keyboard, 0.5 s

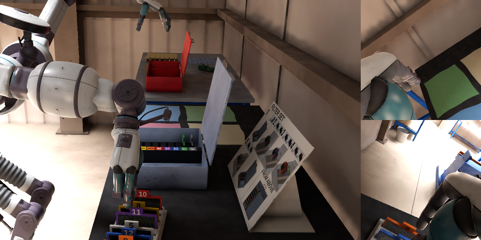R -111 521 878, 1 100 -4, -11 -4 -99, 2, tips 21 42 153, 24 75 155, 9 54 92. L -129 254 2051, 0 100 0, -100 0 -3, 119, tips 21 13 152, 30 -130 154, 6 -130 154. Base. Camera 1535, 1 34 94, 100 -3 0

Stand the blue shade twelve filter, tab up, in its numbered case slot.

R> a3 f41 s13 e5
